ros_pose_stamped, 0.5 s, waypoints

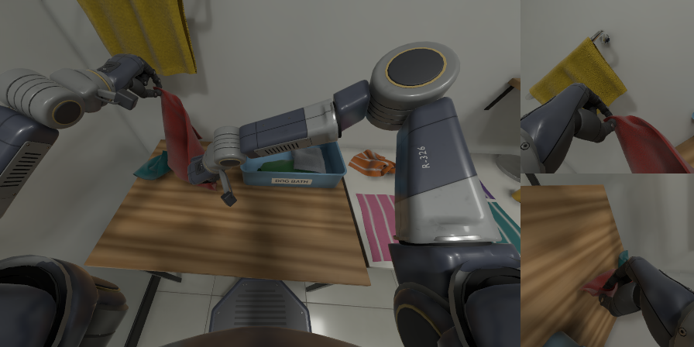R 436 158 159, 46 -7 -88, -14 98 -15, 0, tips 16 38 123, 16 55 124, 7 45 63, -10 43 56, -22 42 51. L 576 280 385, 63 -12 -77, -75 16 -64, 0, tips 17 -39 123, 16 -56 124, 7 -45 63, -11 -43 56, -22 -42 51. Base. Head 0 52. Camera 108 2 616, 61 0 -79, 0 -100 0
right_pose: {position: {x: 0.4364, y: 0.1584, z: 0.1594}, orientation: {x: -0.087, y: 0.967, z: -0.058, w: 0.234}}
right_gripper: {position: 0.0000}
right_thumb: {thumb_x: 0.0157, thumb_y: 0.0376, thumb_z: 0.1230}
right_index: {index_x: 0.0164, index_y: 0.0550, index_z: 0.1240}
right_middle: {middle_x: 0.0067, middle_y: 0.0448, middle_z: 0.0631}
right_ring: {ring_x: -0.0101, ring_y: 0.0434, ring_z: 0.0557}
right_little: {little_x: -0.0220, little_y: 0.0418, little_z: 0.0506}
left_pose: {position: {x: 0.5757, y: 0.2802, z: 0.3855}, orientation: {x: -0.595, y: 0.728, z: -0.260, w: 0.221}}
left_gripper: {position: 0.0000}
left_thumb: {thumb_x: 0.0173, thumb_y: -0.0390, thumb_z: 0.1227}
left_index: {index_x: 0.0162, index_y: -0.0559, index_z: 0.1242}
left_middle: {middle_x: 0.0068, middle_y: -0.0446, middle_z: 0.0629}
left_ring: {ring_x: -0.0105, ring_y: -0.0427, ring_z: 0.0557}
left_little: {little_x: -0.0221, little_y: -0.0417, little_z: 0.0507}
base: {forward: 0.0000, left: 0.0000, turn_left: 0.000}
head: {pan: 0.000, tilt: 0.908}

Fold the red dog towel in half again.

right_pose: {position: {x: 0.3954, y: 0.1568, z: 0.2121}, orientation: {x: -0.058, y: 0.991, z: -0.031, w: 0.116}}
right_gripper: {position: 0.0001}
right_thumb: {thumb_x: 0.0160, thumb_y: 0.0458, thumb_z: 0.1203}
right_index: {index_x: 0.0176, index_y: 0.0470, index_z: 0.1210}
right_middle: {middle_x: 0.0067, middle_y: 0.0448, middle_z: 0.0630}
right_ring: {ring_x: -0.0103, ring_y: 0.0437, ring_z: 0.0556}
right_little: {little_x: -0.0216, little_y: 0.0418, little_z: 0.0506}
left_pose: {position: {x: 0.6054, y: 0.2718, z: 0.3357}, orientation: {x: -0.504, y: 0.816, z: -0.235, w: 0.157}}
left_thumb: {thumb_x: 0.0161, thumb_y: -0.0466, thumb_z: 0.1200}
left_index: {index_x: 0.0174, index_y: -0.0470, index_z: 0.1208}
left_middle: {middle_x: 0.0067, middle_y: -0.0444, middle_z: 0.0632}
left_ring: {ring_x: -0.0107, ring_y: -0.0429, ring_z: 0.0554}
left_little: {little_x: -0.0215, little_y: -0.0413, little_z: 0.0514}
base: {forward: -0.0001, left: 0.0000, turn_left: 0.000}
